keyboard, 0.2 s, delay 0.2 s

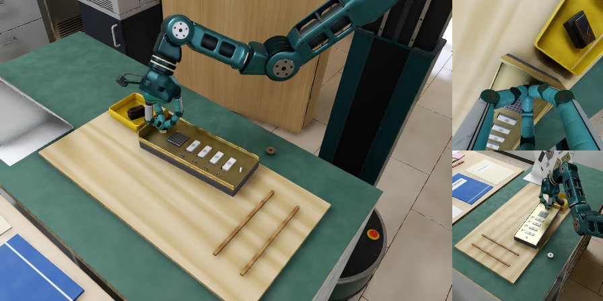R -135 669 771, 0 100 0, 57 0 82, 3, tips 0 -9 151, 9 5 151, -8 5 151. Base. Camera 1591, 3 70 71, 100 -4 0

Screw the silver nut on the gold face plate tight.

> r17 q24 z6
